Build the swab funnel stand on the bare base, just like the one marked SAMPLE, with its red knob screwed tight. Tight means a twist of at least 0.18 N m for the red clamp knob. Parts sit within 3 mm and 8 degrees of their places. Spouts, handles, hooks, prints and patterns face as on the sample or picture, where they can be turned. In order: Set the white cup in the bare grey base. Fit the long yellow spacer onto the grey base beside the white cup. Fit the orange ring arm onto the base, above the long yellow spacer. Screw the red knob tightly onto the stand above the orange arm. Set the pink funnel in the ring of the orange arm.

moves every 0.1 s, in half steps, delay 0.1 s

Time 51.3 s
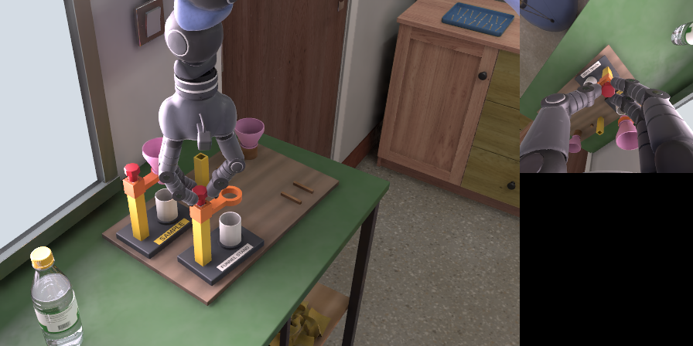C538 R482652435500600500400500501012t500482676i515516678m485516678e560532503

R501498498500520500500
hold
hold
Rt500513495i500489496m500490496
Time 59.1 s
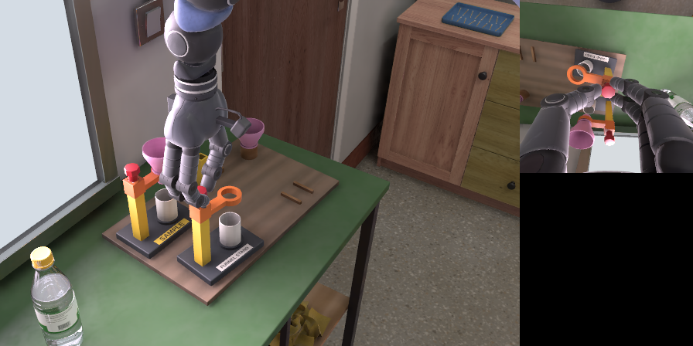C538 R482652436500600500431500428013t500482676i515515678m485518678e560531503

R501496498498592500500
R503496497500592500500
R503496497500586500500
R501496498500574500500
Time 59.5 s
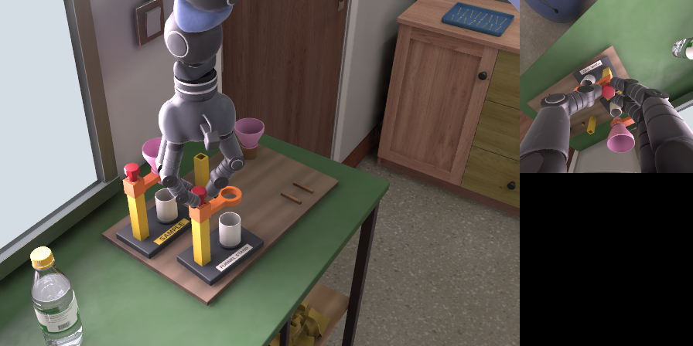C538 R482652435500600500401500488013t500482676i515515678m485518678e559533503

R504496499500554500500
R504496499500526500500
hold
hold
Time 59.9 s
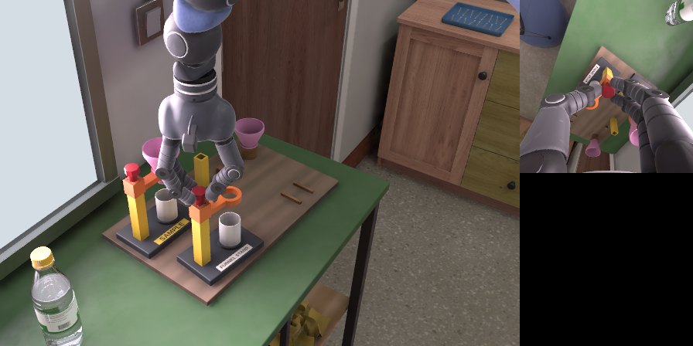C538 R482652435500600500401500513013t500482676i515515678m485518678e559533504

Rt500513495i500490496m500488496
Rt500505499i500496499m500495499
R504494499500498500500t500499500i500501500m500501500
R502494500500492500500t500498500i500502500m500502500
R502496500502472500500t500497499i500503499m500503499
R502496500502448500500t500496499i500503499m500503499
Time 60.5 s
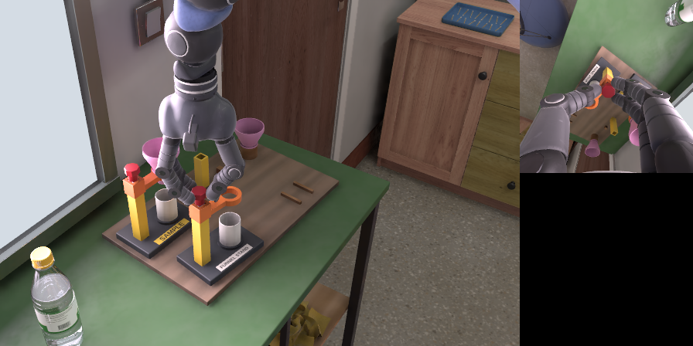C538 R482652435500600500400500503018t500479676i515518678m485521678e560532503

R502496500500426500500t500493500i500510500m500507500
R502496500500414500500
R500496500500408500500t500496501i500506500m500504500e501494498
R500498502502408500500
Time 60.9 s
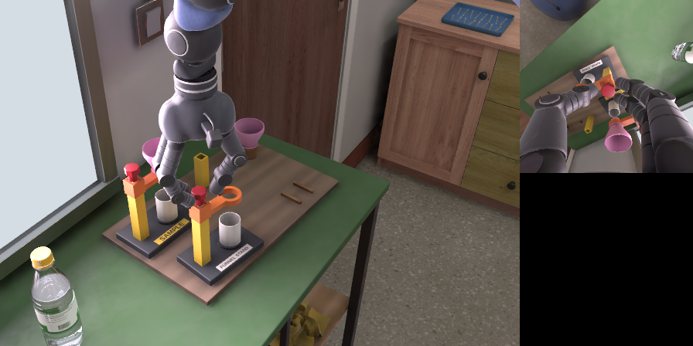C538 R482652435500600500412500452031t500473676i515527678m485526678e560530502

R500498500502408501500
R500496498500408502500
R500496500500408500500
R500496500500408500500
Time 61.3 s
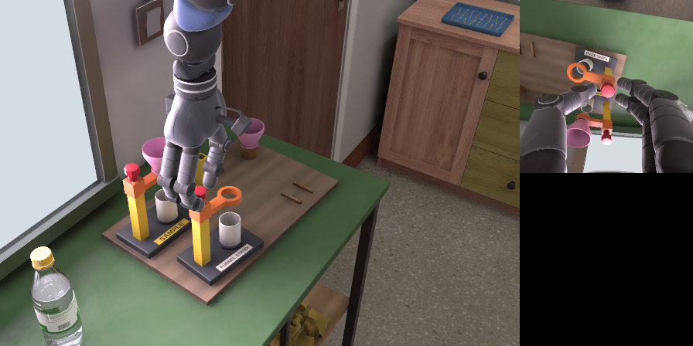C538 R481652436500600500465500406033t500472677i515527678m485527678e561526500

R500498498502408500500
R500496498502408500500
R499496496500406500500
R500496498500404500500
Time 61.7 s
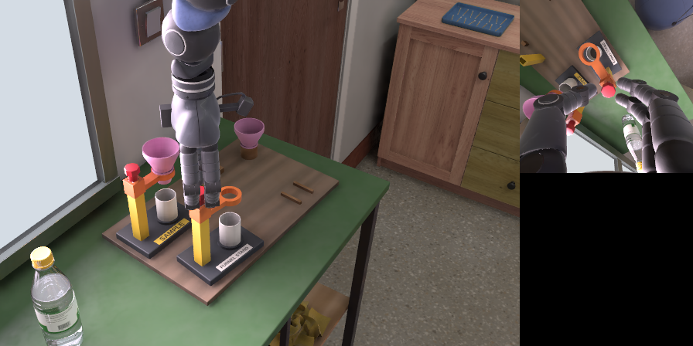C538 R481652436500600500543500410033t500472677i515527678m485527678e561521497

R500496498500404502500e500490492
R499496496500404502500
R501498496502404500500
R500498494502404500500e495490489
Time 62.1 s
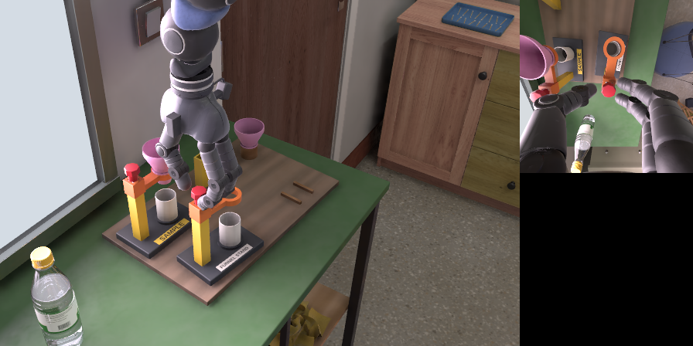C538 R480652436500600499589500454033t500472677i515527678m485527678e560517493

R500496494500404500500
R501496496500404500500
R503496495500404502500
R505496495500404502500
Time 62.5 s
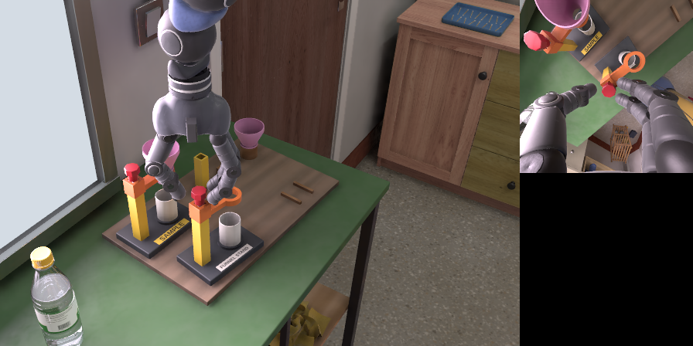C538 R480652435500600500594500535033t500472677i515527678m485527678e561513490

R503496495502404500500e497488488
R503498495502404500500
R503498497500404500500
R506496499500404500500t500501500
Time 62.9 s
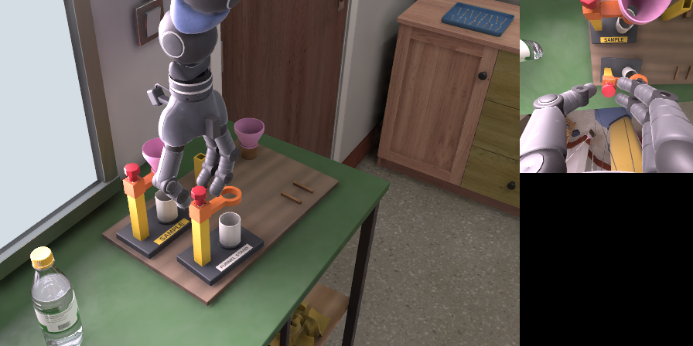C538 R480652435500600500546500589033t500472677i515527678m485527678e561509486

R505496497500404500500t500507498i500495499m500495499
R505496497500404500500t500501500i500499500m500499500e498488486
R504496499502404500500t500510497i500493498m500492498
R504498499500410500500t500499501i500501501m500501501e500500498
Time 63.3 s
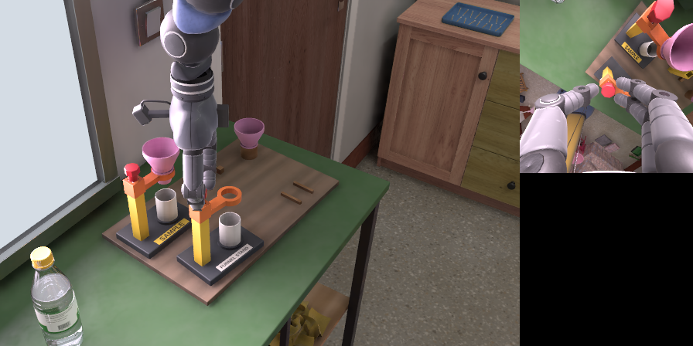C538 R481652435501600500474500597026t500476676i515524677m485524677e561504482

R506498499500424500500t500507498i500495499m500495499e501534535
R504498499500444500500t500496501i500501501m500501501e498550550
R502498501500472500500t500497501i500500501
Rt500495502
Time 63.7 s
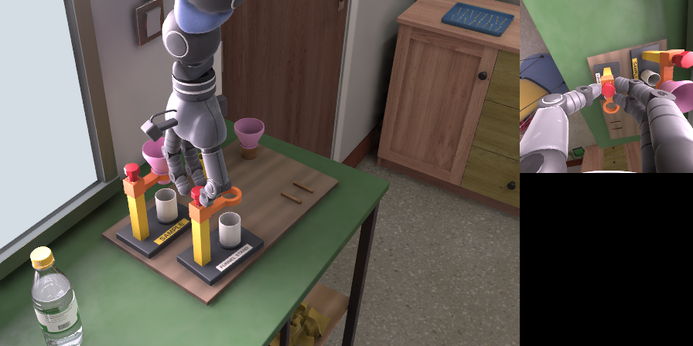C538 R481652435500600499436501577024t500477676i515523678m485522678e561510488

Rt500498501
Rt500504500i500495500m500496500
R501496498t500505500
Rt500505500i500495500m500495500
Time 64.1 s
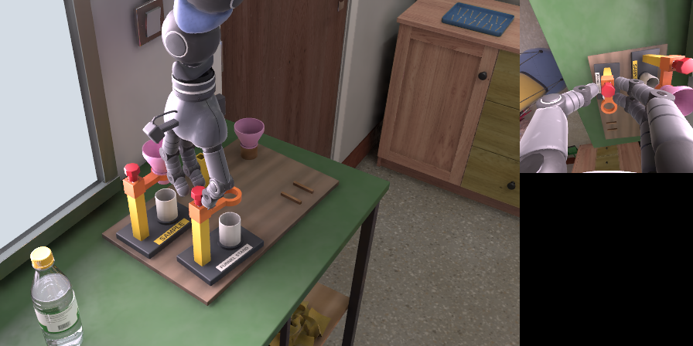C538 R481652435501600500436500577020t500478676i515520678m485520678e561510488

Rt500505500i500495500m500495500
Rt500500499i500495500m500495500
Rt500499500i500498500m500501500
Rt500510496i500493497m500493497
Rt500523490i500485493m500484493
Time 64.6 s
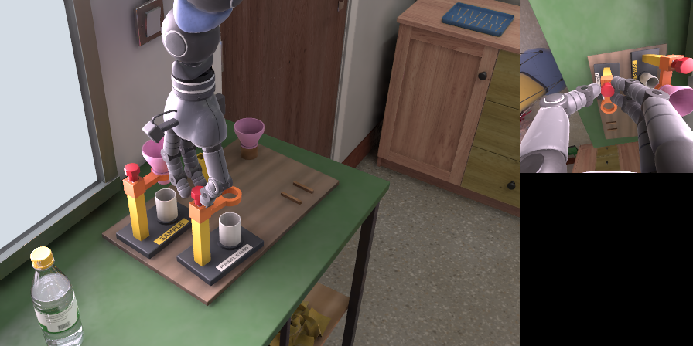C538 R481652435501600500436501577012t500482676i515516678m485517677e561510488

Rt500532484i500477489m500476489
hold
R501496498500510500500
R501496498500534500500t500529485e497516513
R500496498500558500500e496534526
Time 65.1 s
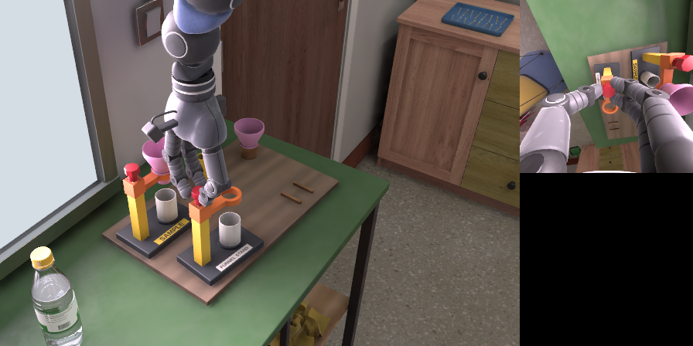C538 R481652434501600500451500587011t500483676i515515677m485517677e561511489

R500496498500578500500e495540530
R500496498500592500500
R500496498500596500500
R500496498500596502500e499524519
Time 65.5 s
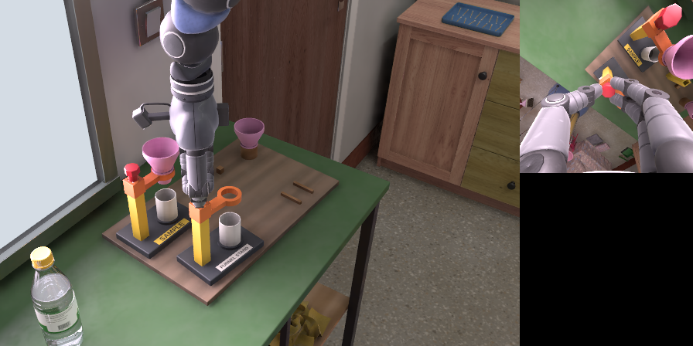C538 R481652434501600500518500598011t500483676i515515677m485517677e560517493

R500496498500596502500
R500496500500598500500
R500496500498598500500e498526517
R500496500498596500500
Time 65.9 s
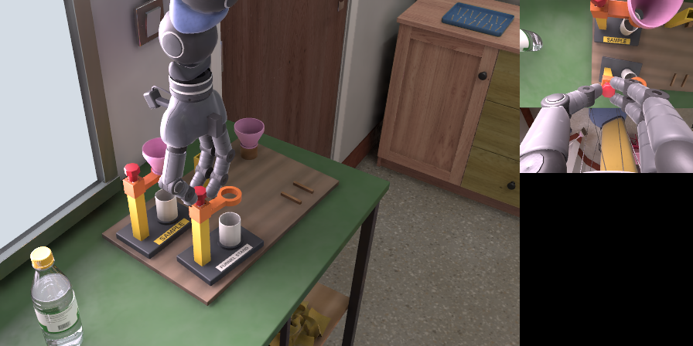C538 R480652435500600500580500560011t500483676i515515677m485517677e560521496

R500496500500596500500
R502496500500596500500e497522513
R502496500500596502500
R502496500500596502500
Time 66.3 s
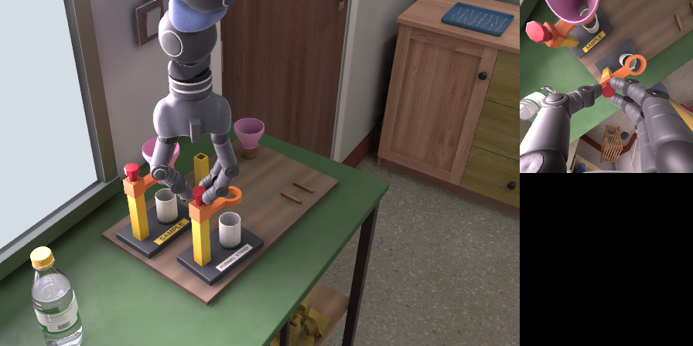C538 R480652435500600500600500500011t500483676i515515677m485517677e560524498

R502496500500596500500e498524515
R502496500498596500500
R502496500500596500500
R504496499500596500500
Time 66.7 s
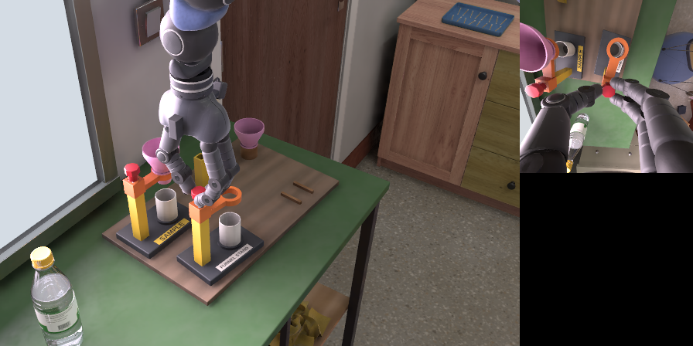C538 R480652436500600500568500426011t500483676i515515677m485517677e560528501

R504496499500596502500e502522514
R504496499500594502500
R503496497500592500500
R503496497500592500500e498518509
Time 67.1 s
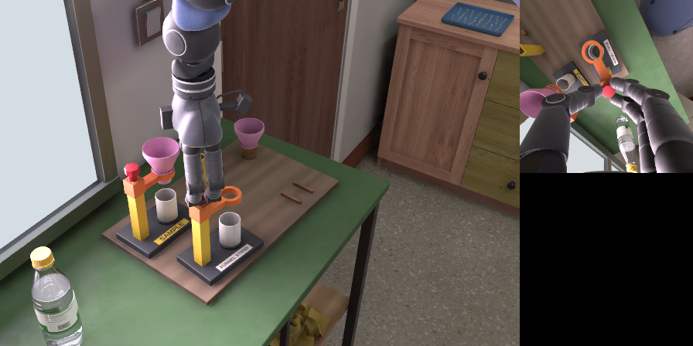C538 R481652436500600500502500400011t500483676i515515677m485517677e560531502

R503496497500592500500
R503496497500592500500
R503496497500592500500e499518511
R503496497500594500500
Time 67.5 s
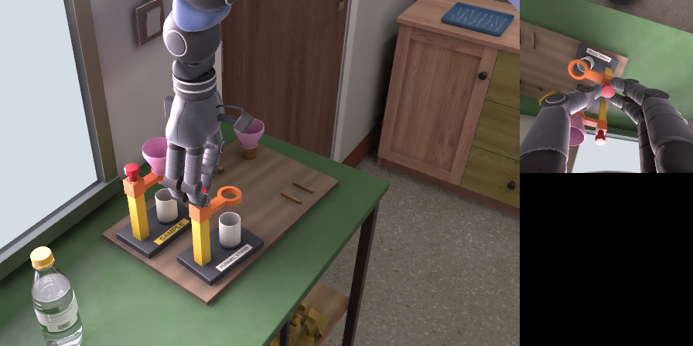C538 R482652436500600500437500423011t500483676i515515677m485517677e560534504

R503496497500594500500
R501496496500592502500e498516509
R501496496500592502500
R501496496500584500500e500496498
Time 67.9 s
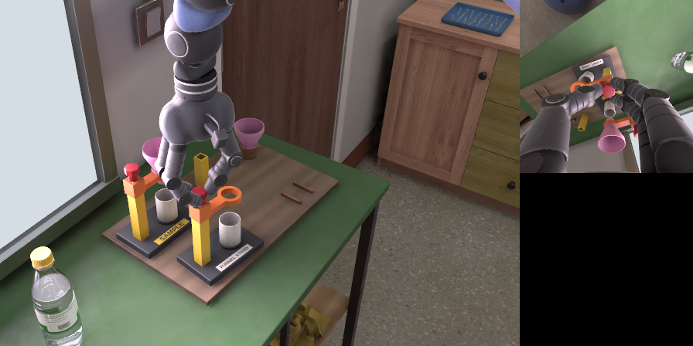C538 R482652435500600500402500482011t500483676i515515677m485517677e559536505

R501496498500572500500e504470484
R501496498500550500500e505472486
R501496498500522500500
hold
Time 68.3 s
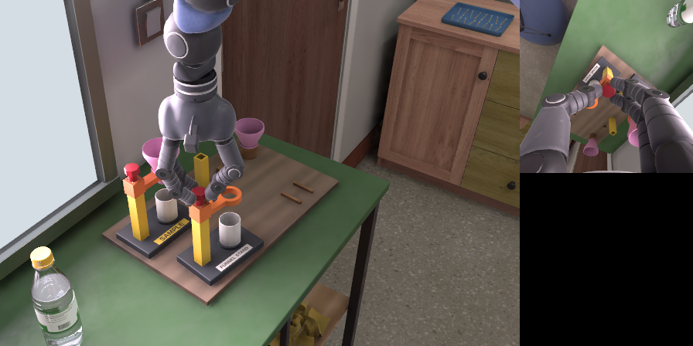C538 R482652435500600500401500512011t500483676i515515677m485517677e560531502

R502496500
hold
Rt500515494i500489496m500488496
Rt500499500i500499500m500499500
Rt500499500i500501500m500501500
R502496500500498500500t500498500i500503500m500503500
Rt500497500i500504500m500504500
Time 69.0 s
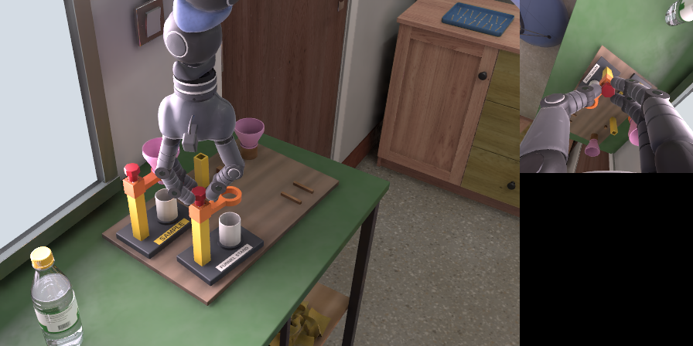C538 R482652435500600500401500511015t500480676i515517678m485518678e560531502

Rt500492500i500509500m500508500
R501498498500484500500t500492500i500510500m500507500
R501498498500460500500t500495500
R502496500502436500500i500503500e502482491
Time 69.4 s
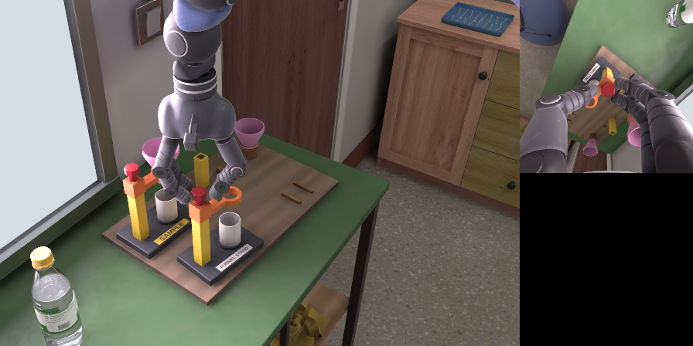C538 R482652435500600500400500496032t500472676i515527678m485526678e560530502

R502496500502418500500
R501496498500410502500
R500496500500410500500
R500498502500410500500
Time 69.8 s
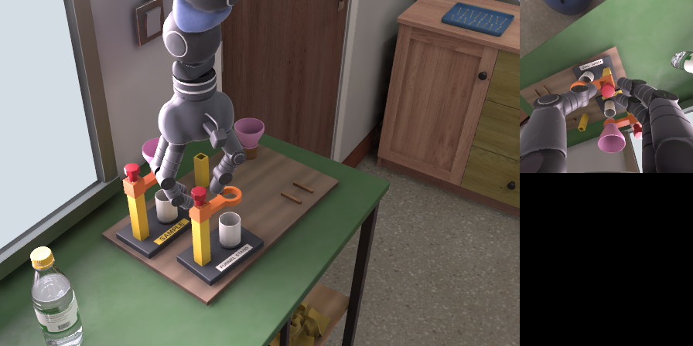C538 R482652435500600500418500443033t500472676i515528678m485527678e561525499

R500496500500408500500
R500496500502408500500
R500496498502408501500e499492494
R500498498500406500500
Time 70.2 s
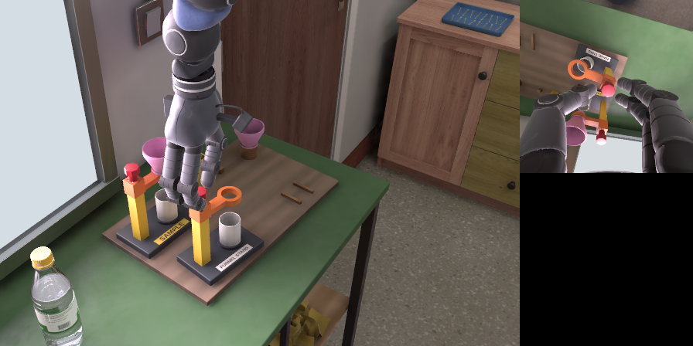C538 R481652436500600500474500403033t500472676i515528678m485527678e561522497

R500498498500404500500
R499496496500404500500
R499496496502404500500e498490490
R499496496500404502500
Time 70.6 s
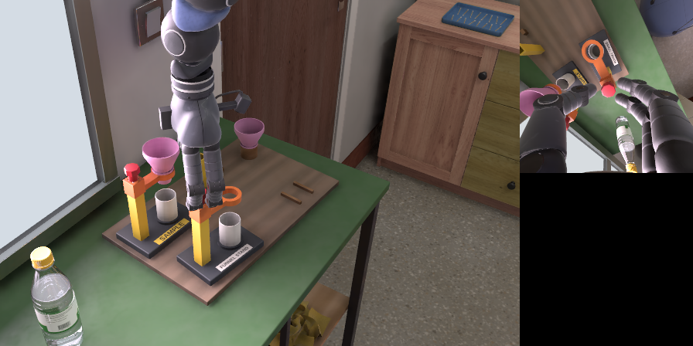C538 R480652436500600500554500416033t500472676i515528678m485527678e561518494

R500496498500404502500
R501496498502404500500
R500496494502404500500
R500498494500404500500e498490490
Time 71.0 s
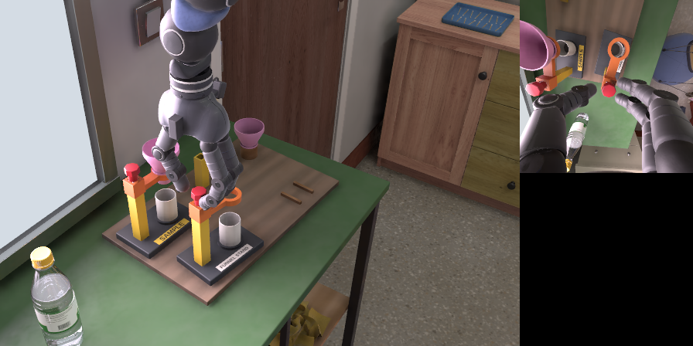C538 R480652436500600500597500474033t500472676i515528678m485527678e561513490

R503496495500404500500
R503498497500406500500
R503496495500404500500
R503496495500404502500e497488488
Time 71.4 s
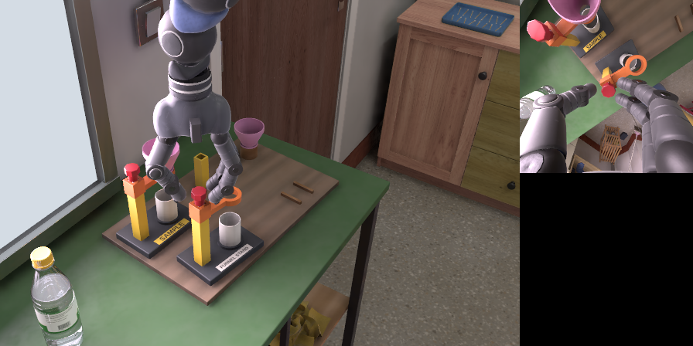C538 R480652435501600500589500546033t500472676i515528678m485527678e560509487

R503496495500404502500t500506498i500495499m500495499
R503498497500404500500t500503500i500496500m500497500
R505498497502406500500t500508498i500494499m500494499
R505496497502406501500t500500501i500499500m500499500e499492490
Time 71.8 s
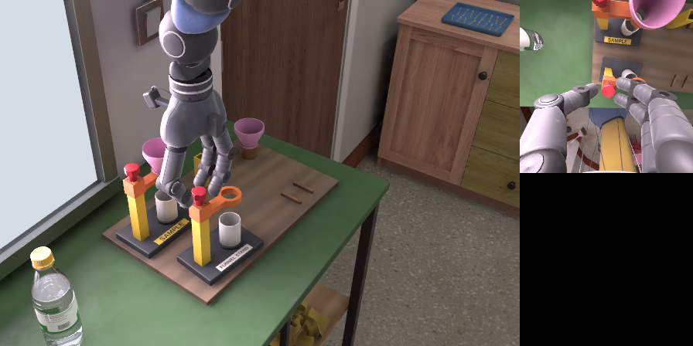C538 R480652434500600500536500593025t500476676i515523677m485523678e560505482

R505496497500418500500t500505499i500495499m500495499e500526525
R504496499500436500500t500497502i500501501m500501501e498552548
R502498500500464500500t500497501e497542536
R501498498500488500500
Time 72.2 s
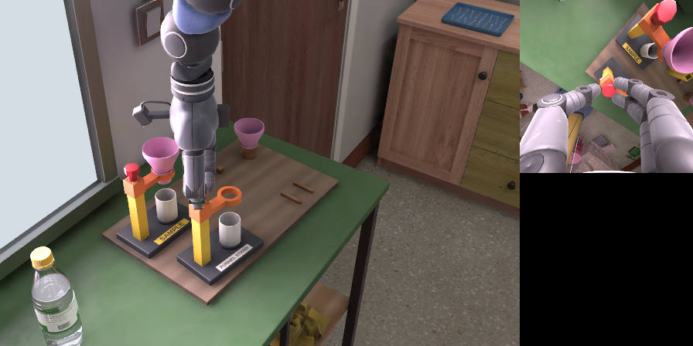C538 R481652435500600500488500599023t500477676i515522678m485522678e561511488

R503496495
Rt500504500i500496500m500496500
Rt500505500i500495500m500495500
Rt500505500i500495500m500495500
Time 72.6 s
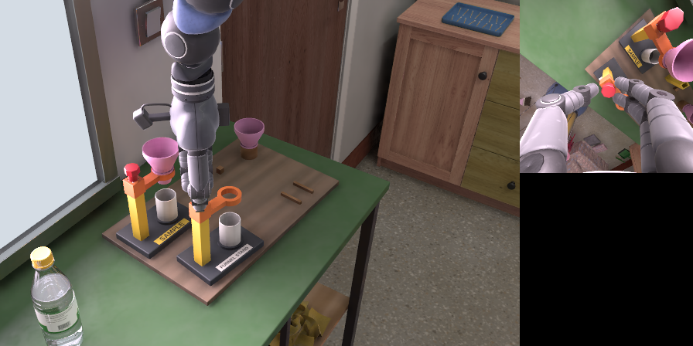C538 R481652434500600500487500599022t500477677i515521678m485521678e561511488

Rt500505500i500495500m500499500
Rt500505500i500495500
Rt500505498i500496498m500495498
Rt500516493i500488495m500485495
Rt500521489i500483492m500480492
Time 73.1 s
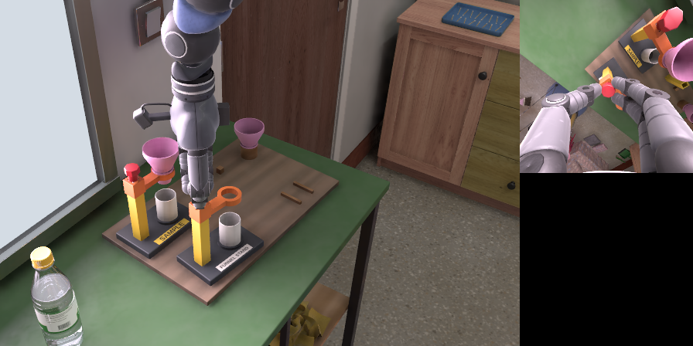C538 R481652434500600500488500599014t500482676i515517678m485518678e561511488

R501496498500504500500m500482493e496512507
R501496498500526500500t500521490i500483493m500482493e495526520
R500496498500552500500t500522490m500481493
R500496498500574500500t500523489i500482493m500480492
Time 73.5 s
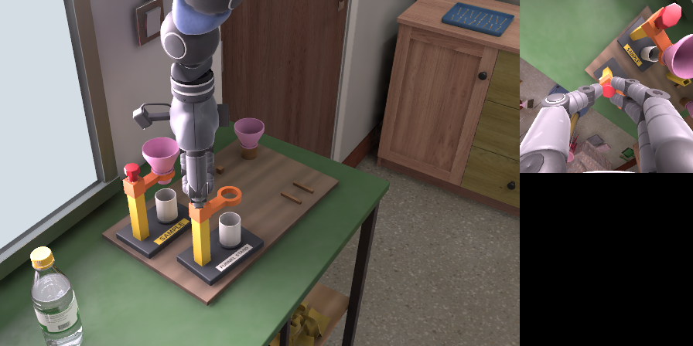C538 R481652434500600500502500600012t500483676i515516677m485517678e560514491

R500496498500588500500t500528486i500479491m500477490e497526519
R500496498498594500500t500529485i500477490m500475489
R500496500499594502500
R500496500500594502500
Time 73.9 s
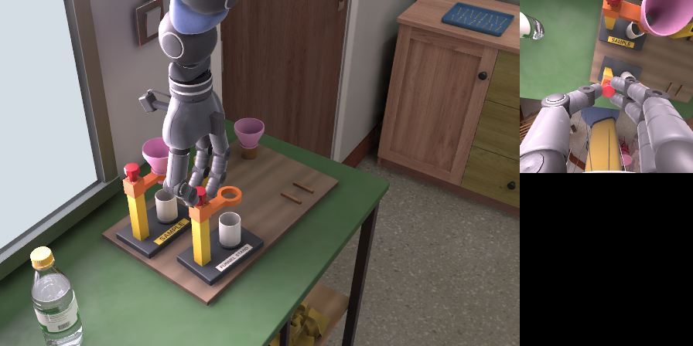C538 R480652435500600499570500572011t500483676i515515677m485517678e560518494

R500496500500594500500i500478490e496524516
R500496500500594500500
R502496500498594500500
R502496500498594500500e500524516
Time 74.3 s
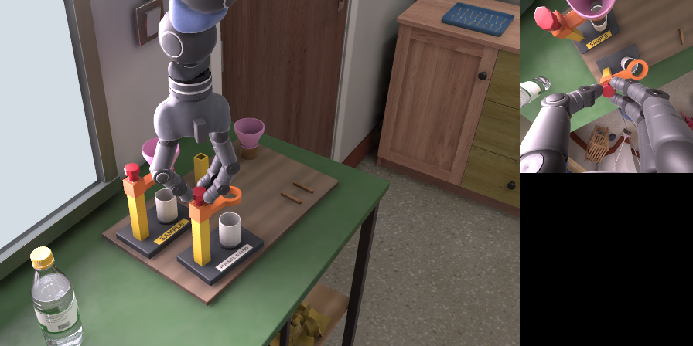C538 R480652435500600500600500507011t500483676i515516677m485517678e560522497

R502496500500594500500
R502496500500594500500
R502496500500594502500e500524516
R504496499500594502500
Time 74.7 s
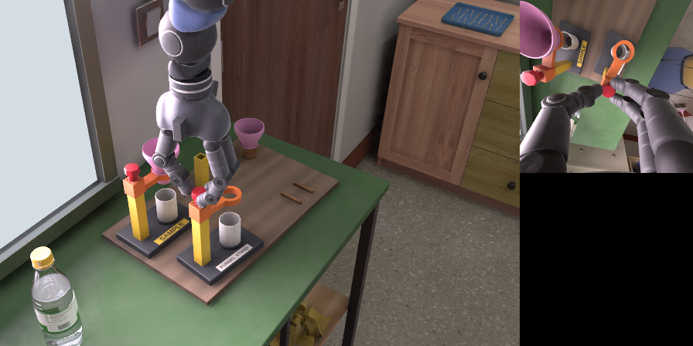C538 R480652436500600500580500440011t500483676i515516677m485517678e560525499

R504496499500596500500
R503496497500594500500e499520513
R503496497500594500500
R503496497500594502500
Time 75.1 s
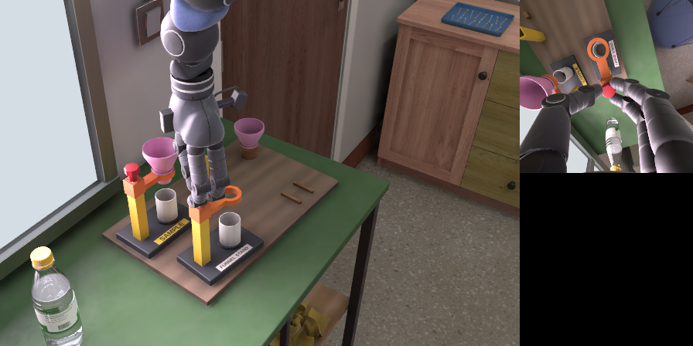C538 R481652436500600500520500402011t500483676i515515677m485517678e560529501

R503496497500594502500e501520510
R503496497500594500500
R503496497500590500500
R503496497500576500500
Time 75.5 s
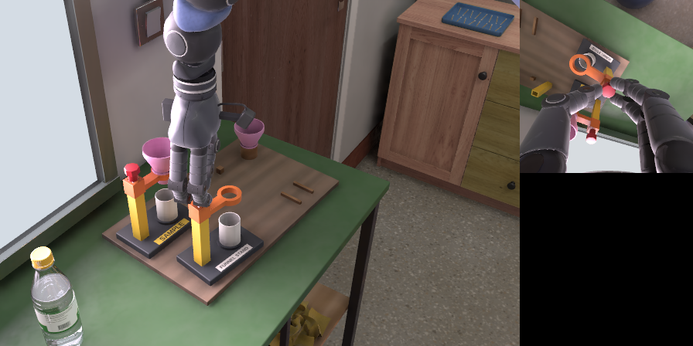C538 R481652436500600500458500409011t500483676i515515677m485517678e560531502

R501496498500560500500
R501496498500546500500
R501496498500534500500
R501496498500518500500
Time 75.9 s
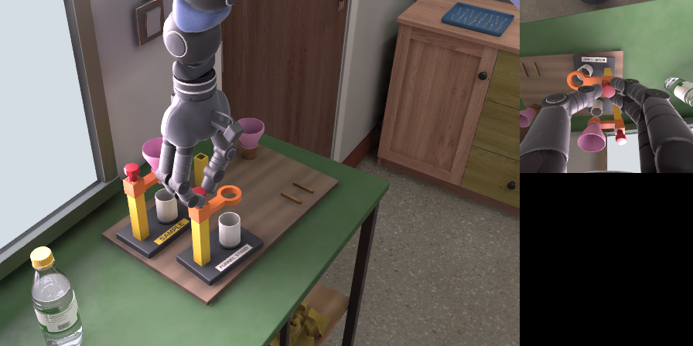C538 R482652436500600500424500435011t500483676i515515677m485517678e560532503

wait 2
Rt500519491i500485494m500484494
Rt500505498i500496499m500496499
Rt500499500i500501500m500501500
hold
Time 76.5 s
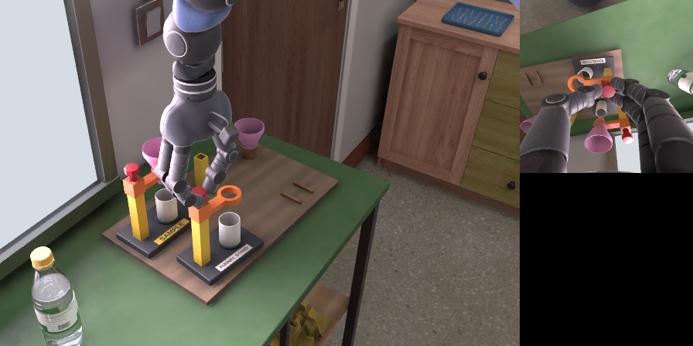C538 R482652436500600500421500438015t500481676i515517678m485519678e560532503

Rt500499500i500501500m500501500
R501496498500494500500t500498500i500502500m500502500
R500496498500468502500t500495500i500506500m500505500
R500496498500440502500t500495500i500507500m500505500
R500496498502428500500t500497500i500506500m500503500
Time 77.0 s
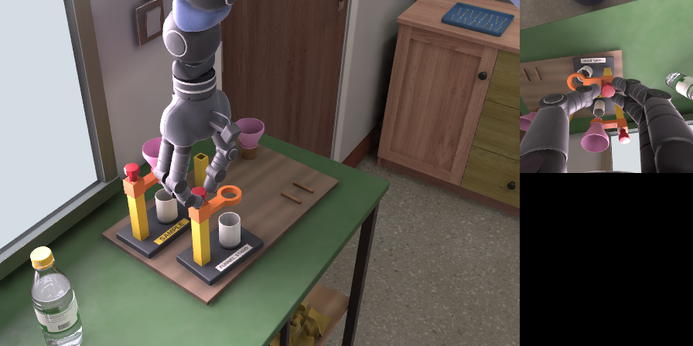C538 R481652436500600500438500421024t500476676i515522678m485523678e560530502

R500498498502432500500i500502500
R500498498500458500500
R502496500500486500500
R504496499
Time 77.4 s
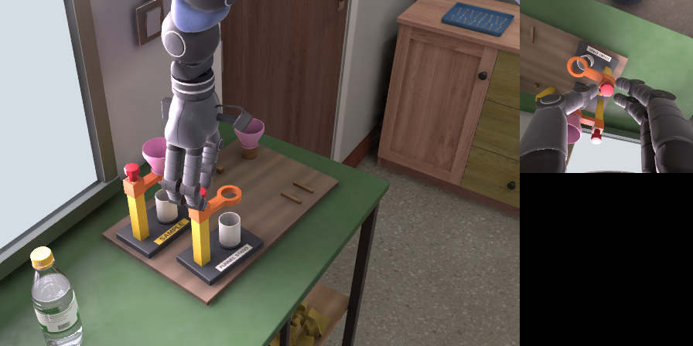C538 R481652436500600500467500406026t500475676i515524678m485524678e560528501

Rt500504500i500497500m500495500
Rt500505500i500496500
Ri500496500m500495500
Rt500505500i500496500m500494500
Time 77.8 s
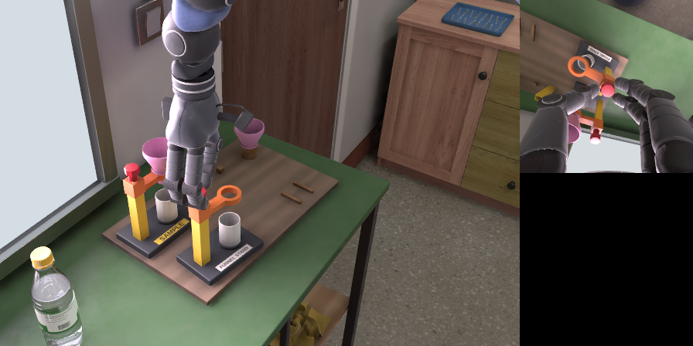C538 R481652436500600500467500406020t500479676i515521678m485520678e560528501

Rt500499500i500496500m500495500
Rt500499500i500496500m500498500
Ri500499500m500500499
Rt500513495i500493497m500490496
Rt500524490i500485494m500482493
